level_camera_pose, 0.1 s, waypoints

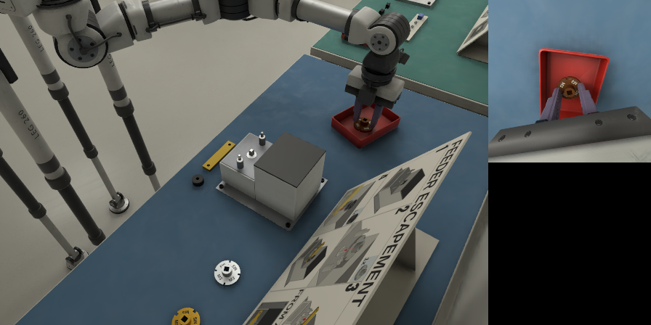R 254 633 674, -1 100 1, 80 1 -60, 32. Camera 660, -4 75 66, 100 5 0
R564658419499600501580501440032

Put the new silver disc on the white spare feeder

R562647417499600500580501441033
